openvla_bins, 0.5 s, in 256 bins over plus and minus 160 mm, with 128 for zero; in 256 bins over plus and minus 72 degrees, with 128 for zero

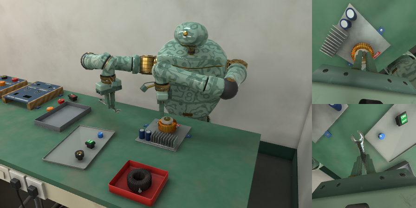R -215 5 1234, 0 89 45, -76 29 -59, 13. L 25 40 1226, -1 89 45, -4 -45 89, 12. Base. Camera 694, 0 -89 -45

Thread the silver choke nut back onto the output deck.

128 128 128 128 128 128 0 149 134 131 129 128 129 0 128 128 128
